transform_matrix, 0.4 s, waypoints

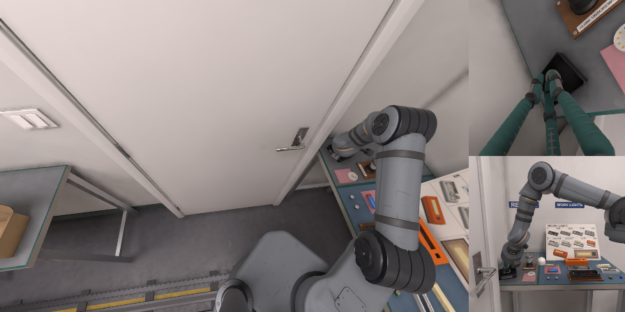R 736 124 43, 66 -8 -75, -47 -82 -33, 15. Base. Camera -8 213 793, 40 34 -85, 64 -77 0
matrix: 0.586 -0.473 0.659 0.736 -0.568 -0.819 -0.083 0.124 0.579 -0.325 -0.748 0.043; gripper: 0.015
base: 0.000 0.000 0.000

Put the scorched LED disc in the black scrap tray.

matrix: 0.576 -0.478 0.663 0.736 -0.577 -0.812 -0.084 0.124 0.579 -0.335 -0.743 0.025; gripper: 0.009
